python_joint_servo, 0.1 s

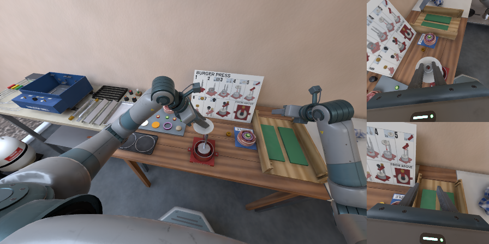R joints 28 39 -8 116 -147 89 22, 692 -396 192, 71 0 -71, -1 -100 0, 60. L joints 47 22 -41 132 -122 98 15, 514 -5 229, 29 -56 -78, -89 -46 0, 27. Torso joints 804. Base. Camera 132 14 665, 64 13 -76, 20 -98 0
right.servo_j([0.487, 0.674, -0.148, 2.019, -2.567, 1.554, 0.389])
right.gripper.move(0.060)
left.servo_j([0.815, 0.381, -0.708, 2.306, -2.123, 1.717, 0.266])
left.gripper.move(0.027)
torso.move(0.804)
base.move(0.000, 0.000, 0.000)

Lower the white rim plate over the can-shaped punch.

right.servo_j([0.487, 0.674, -0.148, 2.019, -2.568, 1.553, 0.389])
left.servo_j([0.800, 0.343, -0.766, 2.371, -2.177, 1.742, 0.344])
left.gripper.move(0.000)
